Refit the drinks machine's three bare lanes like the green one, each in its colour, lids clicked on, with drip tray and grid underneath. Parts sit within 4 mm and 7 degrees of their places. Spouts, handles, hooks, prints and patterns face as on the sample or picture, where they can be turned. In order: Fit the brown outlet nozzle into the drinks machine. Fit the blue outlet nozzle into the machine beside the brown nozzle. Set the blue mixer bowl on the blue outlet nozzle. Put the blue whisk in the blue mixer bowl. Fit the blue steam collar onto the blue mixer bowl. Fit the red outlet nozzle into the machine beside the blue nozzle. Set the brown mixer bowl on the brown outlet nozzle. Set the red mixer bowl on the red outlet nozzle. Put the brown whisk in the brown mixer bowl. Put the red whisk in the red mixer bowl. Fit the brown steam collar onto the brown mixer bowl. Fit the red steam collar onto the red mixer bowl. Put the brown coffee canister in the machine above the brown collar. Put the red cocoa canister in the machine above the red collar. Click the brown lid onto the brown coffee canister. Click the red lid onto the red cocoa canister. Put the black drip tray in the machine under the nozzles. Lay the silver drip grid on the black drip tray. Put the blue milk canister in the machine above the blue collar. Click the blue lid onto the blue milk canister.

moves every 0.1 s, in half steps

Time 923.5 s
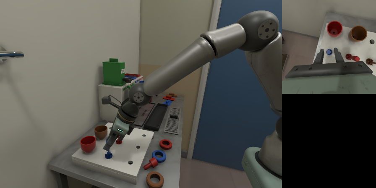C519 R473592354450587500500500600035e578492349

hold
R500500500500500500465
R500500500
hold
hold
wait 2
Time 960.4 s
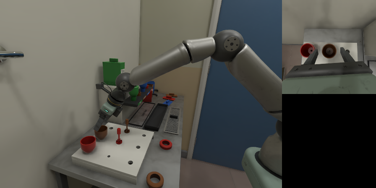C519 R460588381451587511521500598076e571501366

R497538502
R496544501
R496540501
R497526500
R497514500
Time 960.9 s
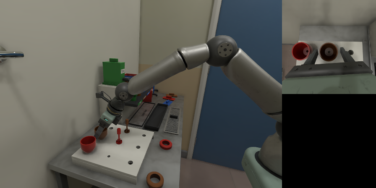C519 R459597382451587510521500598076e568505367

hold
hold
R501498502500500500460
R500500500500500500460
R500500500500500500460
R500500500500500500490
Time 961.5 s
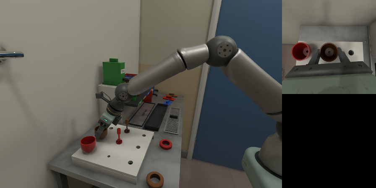C519 R459597382451587511521500598057e567505367

R500500500500500500490
R500500500500500500490
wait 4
R500488500
R501472502
R505448504499500498500
R514432509499502496500
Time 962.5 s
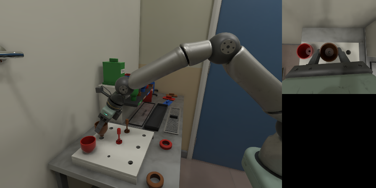C519 R459591382451587510521500598057e569503367

R531422522500506493500
R547420532497508490500
R556420538496508488500
R557422540498508487500
R558424544498510487500
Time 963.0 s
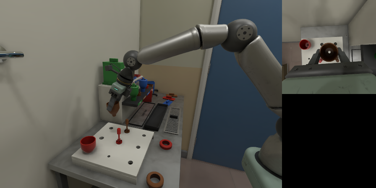C519 R473567392461592512528499596057e581493368

R557428550496510488500
R559434556494508489500
R558442561494508492500
R559450568494508495500
R558456574495508496500
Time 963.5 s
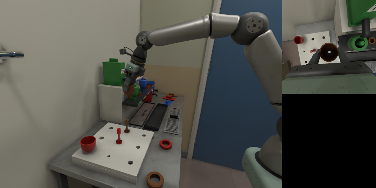C519 R489551409469595510536502593057e591486372

R557464580493506498500
R556468581492506499500
R555472584493506500500
R552476583494504502500
R544486589497502502500
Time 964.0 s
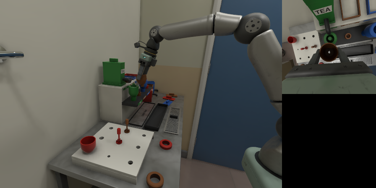C519 R504543431469595505540508591057e599485380

R532500596500500507500
R510526593507494512500
R492546586514490515500
R472558569518486517500
R464558552518486517500
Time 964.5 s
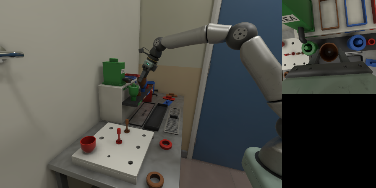C519 R503553454457590510531504595057e599490391

R468546531514490512500
R479530516509494508500
R491512504
R498504501501498502500
hold
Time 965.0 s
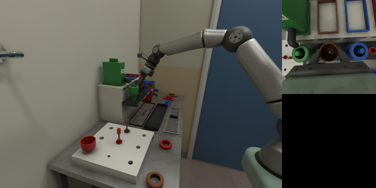C519 R499559457452587513527500596057e598493394

R500500500
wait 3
R500510500
R500518500
R500526500e504504509
R500528500
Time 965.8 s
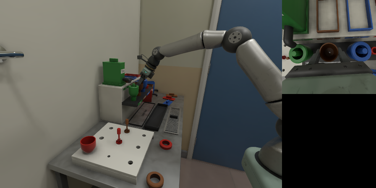C519 R499561457452587513527500596057e598493395

R500528500
R497528500
R500520500
hold
R498512501
R497506500
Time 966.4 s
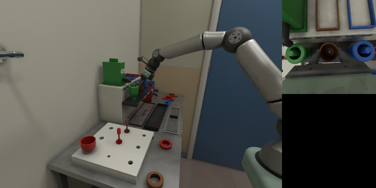C519 R500564457451586514527500596057e598494396

R497504500
R500504500500500500500
hold
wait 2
R497504500500500500514
hold
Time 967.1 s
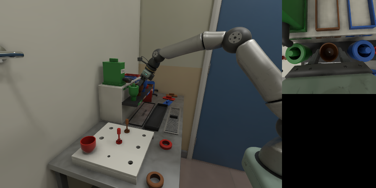C519 R499564457452586514527500596071e598494396

hold
hold
hold
hold
R504486499
R510470497
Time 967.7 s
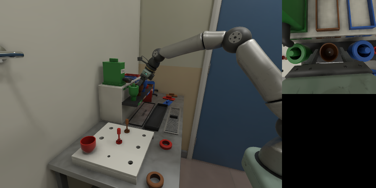C519 R500562457452586514527500596071e599493396

R514450489
R512438476
R500436450502500499500
R487448422503500498500
R478458407503502498500
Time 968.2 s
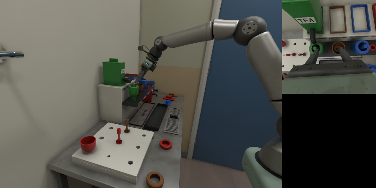C519 R500547444452587515527498596071e602486386

R474464405
R467484402502502499500
R464506402502502499505
R459530408502504499500
R458548417500504500500
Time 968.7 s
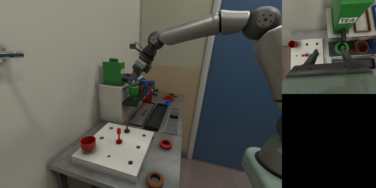C519 R490548418454587518530496595076e600482373

R457562422499504498500
R459568426499506498500
R458570427499506498500
R456566425498506501500
R454562425498504501500
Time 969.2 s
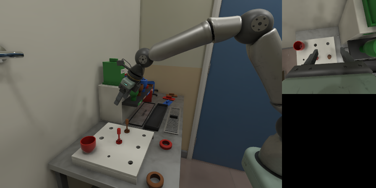C519 R478566397455587519535498594076e589486366

R452558423498504501500
R450554423498504501500
R447550420500504500500
R444546419498504501500
R443542418498504501500
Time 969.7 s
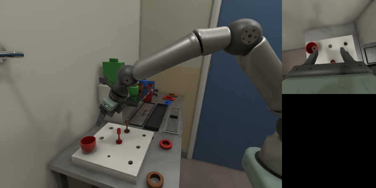C519 R465579377455587520538499592076e575495356

R444534422500502503500
R449528428500502503500
R463518448
R476512468
R490504487
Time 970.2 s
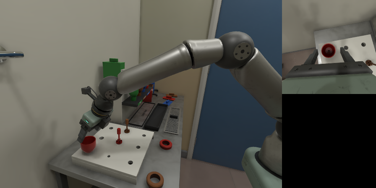C519 R454586361455587520540500592076e565504348

R496502495
hold
R500500500
hold
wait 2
R498510501
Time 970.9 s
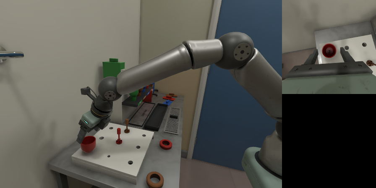C519 R453586360454587520540500592076e565505347

R498524501
R497538502
R494544502
R494540502
R497528502
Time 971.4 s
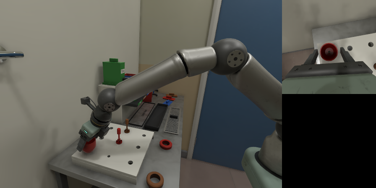C519 R452596361455587520540500592076e562509347

R498514501
R500504500
hold
hold
R500500500500500500460
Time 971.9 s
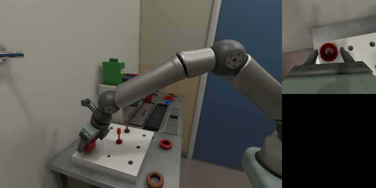C519 R452597361454587520540500592076e561510347

R500500500500500500460
R500500500500500500460
R500500500500500500490
R500500500500500500490
R500500500500500500490
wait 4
R500484500
R501468502
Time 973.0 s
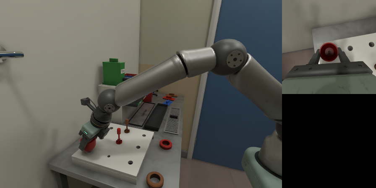C519 R452595361454587520540500592057e562509347

R508444507498502501500
R518428514497502500500
R536418528493500498500
R550420540490500497500
R558422547490502497500
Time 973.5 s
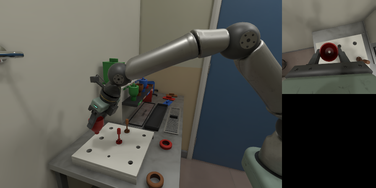C519 R459577367455588517541504591057e572498353

R559422546490502497500e563450540
R560424550490502497500
R559426556492502496500
R557430560495502496500
R556438568496502498500
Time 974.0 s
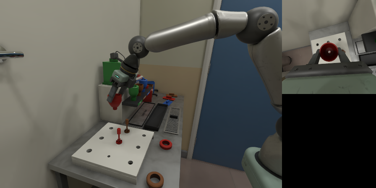C519 R475557381457590511543509590057e588486361

R554446579497504500500
R551452584499504498500
R548460591502504499500
R545468596504506499500
R543476600506506501500
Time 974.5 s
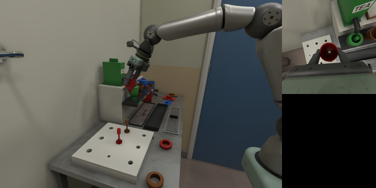C519 R490543408458590513547509588057e598481367

R541482602507504502500
R541484604508504501500
R538484604508506501500
R538486604508506501500
R539486606508506501500
